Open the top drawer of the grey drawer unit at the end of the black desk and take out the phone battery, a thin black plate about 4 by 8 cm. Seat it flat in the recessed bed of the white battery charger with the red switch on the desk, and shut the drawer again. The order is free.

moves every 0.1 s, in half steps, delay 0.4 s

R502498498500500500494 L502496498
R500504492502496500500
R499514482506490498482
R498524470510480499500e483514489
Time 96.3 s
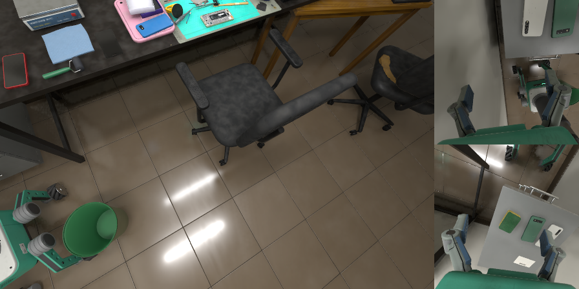C571 R212647323500600500421500439116e256528288 L135647268500600500579500561116e164528220

R494534462514474499500e479516487
R494528468512478499500e486516499
R497512482e503512520
R502500496502498500500e520508539 L502498500
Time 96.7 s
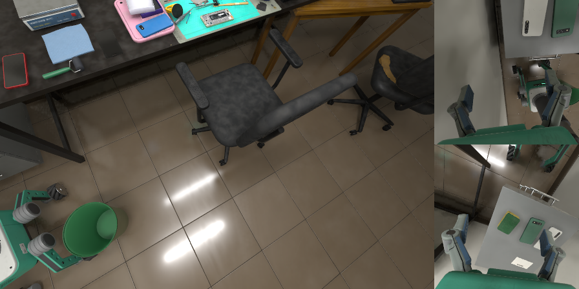C571 R212650320501600504426503433101e254529285 L135647268500600500579500561116e164528219

R504498500e525510548
Re525512549
Re527514552
Re529518552
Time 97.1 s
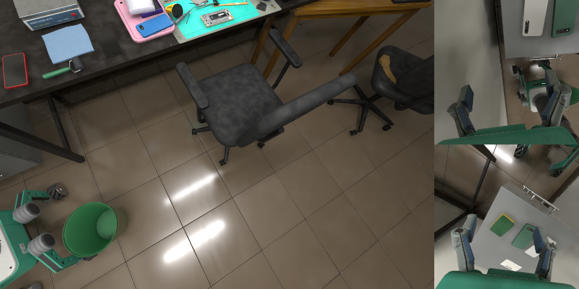C571 R211654316501600510433508426098e255531288 L135647268500600500579500561116e164528219

R502498498500500500488e529522552
R499510486504490500500e505520522
R496530466512478499475e465516476
R493542452516470497500
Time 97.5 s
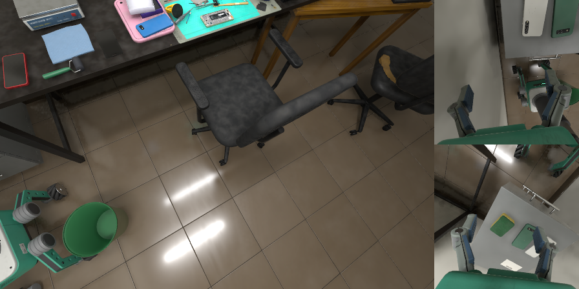C571 R211654316501600510433508426098e261532297 L135647268500600500579500561116e164528220

R491542449518468497500
R494528464512478497500e464520470
R499510482506490498500e503524526
Re528526564
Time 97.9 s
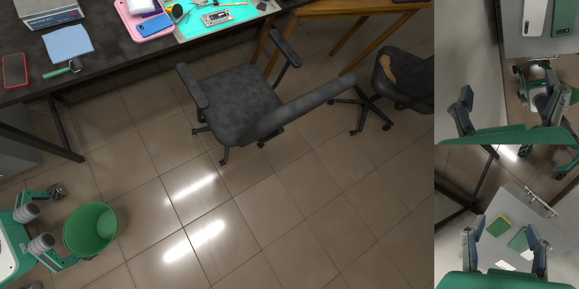C571 R210660310501599517444514419073e256535294 L135647268500600500579500561116e164528220

R504500502e536532572
Re538536570
Re538544568
R500504492502496500488e525544551
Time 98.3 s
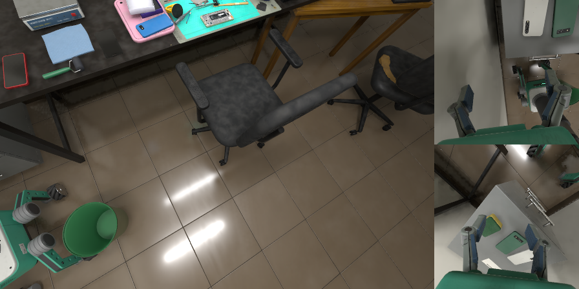C571 R208664305500597523453520414073e254539294 L135647268500600500579500561116e164528220

R495522476510484499500e486536507
R490538459516472497476
R489544453518468497500
R488544455516468497488
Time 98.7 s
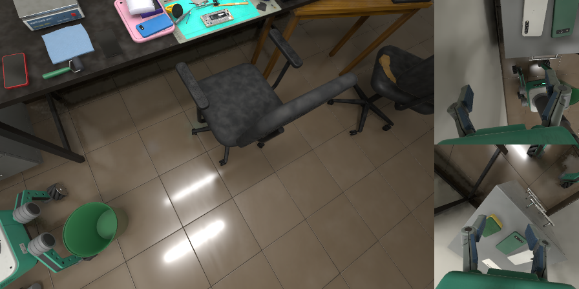C571 R208664305500597523453520414073e261546307 L135647268500600500579500561116e164528219

R488544457516468497500e454546465
R486546459518468497500e467562486
R486546461518468499500e476574499
R484546463516468499496e482580503
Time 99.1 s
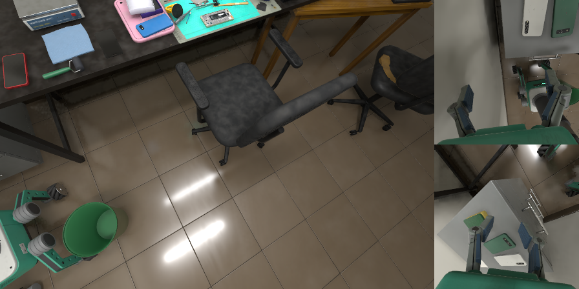C571 R205675296496594535476533409043e250551298 L135647268500600500579500561116e164528219

R484546465516468499500e486582503
R484546465518468497497e488584499
R482546465518468497500e488586493
R482546465518468497500e491586487
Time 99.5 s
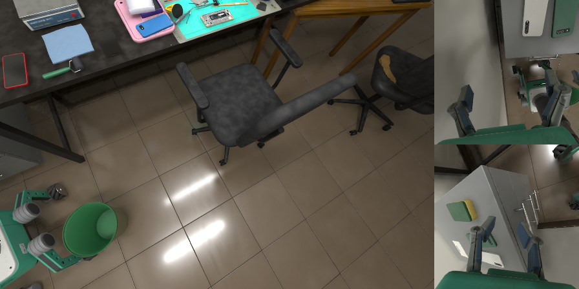C571 R202684288489589544496543410039e244565296 L135647268500600500579500561116e164528220

R482546467518468499500e498584492
R482548469516468499496e501588488
R481550473516468499500e507584490
R481548483514474499500e511580491
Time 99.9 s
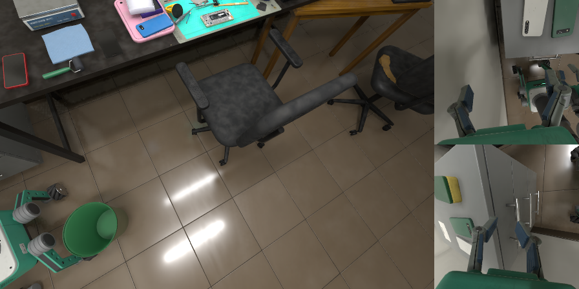C571 R198694281480584551517554418036e241583295 L135647268500600500579500561116e164528220

R482548501510482499500e514568495
R481546519506490500500e512550495
R480542529e510538495
R482538531
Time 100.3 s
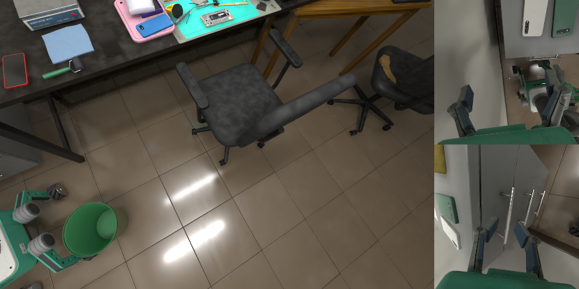C571 R193705276470578555535563430032e242601293 L135647268500600500579500561116e164528220

R486532529
R489522521
R495510510
R500500504
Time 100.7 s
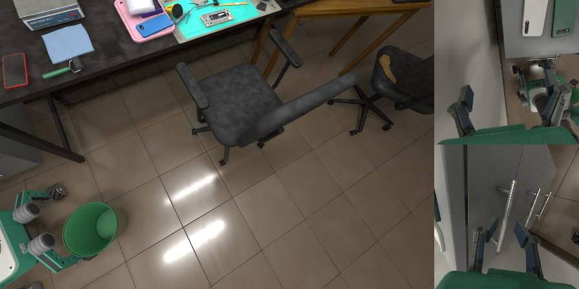C571 R189715281468576556538564434032e244610291 L135647268500600500579500561116e164528220

hold
R502496500500500500468
hold
hold
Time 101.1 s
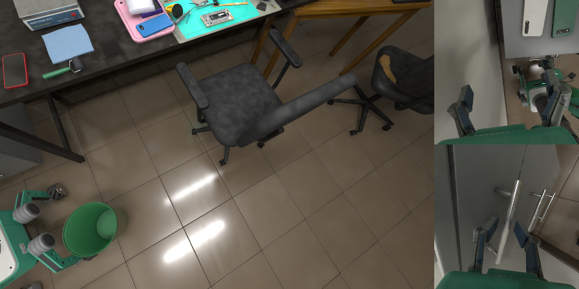C571 R187719284468576556538564434032e245612290 L135647268500600500579500561116e164528220

hold
hold
hold
hold
hold
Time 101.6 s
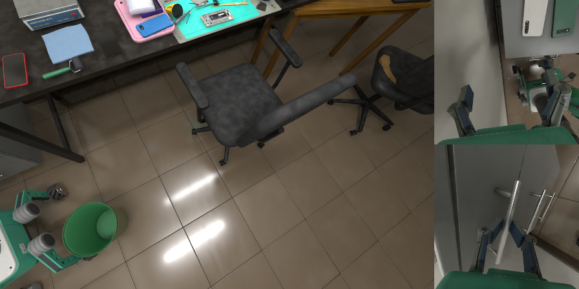C571 R187718284468576556538564434007e245612290 L135647268500600500579500561116e164528220

R513496481
R524498459 L506498500500500500496
R540498434e497510486 L524504497
R549498421e499518484 L546514497500502502488
R551498415e509534488 L568524496500504502500
R551498417e511538487 L586532495500506500491
